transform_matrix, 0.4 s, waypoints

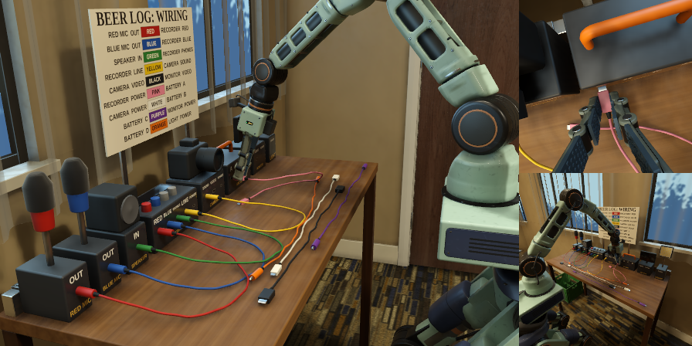R 616 -145 66, 32 0 -95, 0 -100 0, 16. Base. Camera 87 1077 480, 35 -89 -30, -93 -35 -3
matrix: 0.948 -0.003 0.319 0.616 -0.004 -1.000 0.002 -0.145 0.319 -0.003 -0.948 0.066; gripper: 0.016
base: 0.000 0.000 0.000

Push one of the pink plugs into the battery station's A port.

matrix: 0.945 -0.002 0.327 0.631 -0.003 -1.000 0.002 -0.145 0.327 -0.003 -0.945 0.065; gripper: 0.000
